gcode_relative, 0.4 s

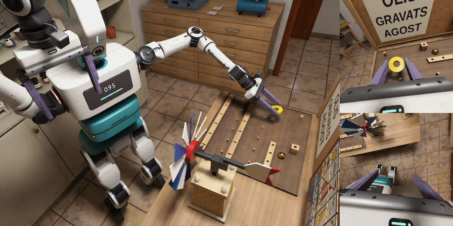R 331 -172 516, 0 0 -100, 0 -100 0, 128. L 552 625 100, 77 28 -57, 31 -95 -4, 57. Base. Camera 859 -261 888, -58 44 -69, 66 75 -8

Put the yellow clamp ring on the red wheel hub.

T2 G91 G1 X-34.9 Y-76.9 Z27.3 A5.3 B-10.0 C-1.9 S47.0
